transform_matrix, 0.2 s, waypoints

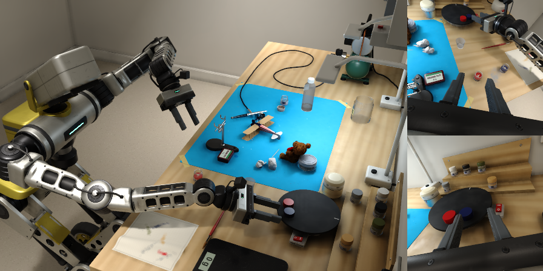R 803 -47 60, 91 31 -28, 32 -95 0, 45. L 462 124 164, 66 -38 -64, -50 -87 0, 40. Camera 972 -964 935, -32 76 -56, 92 39 1
right matrix: 0.263 0.319 0.911 0.803 0.089 -0.948 0.306 -0.047 0.961 0.000 -0.278 0.060; gripper: 0.045
left matrix: 0.559 -0.501 0.661 0.462 -0.321 -0.866 -0.384 0.124 0.764 0.003 -0.645 0.164; gripper: 0.040

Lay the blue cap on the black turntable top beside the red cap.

right matrix: 0.437 0.391 0.810 0.735 0.186 -0.920 0.344 -0.071 0.880 0.001 -0.475 0.100
left matrix: 0.563 -0.503 0.656 0.462 -0.325 -0.864 -0.384 0.123 0.760 0.003 -0.650 0.164
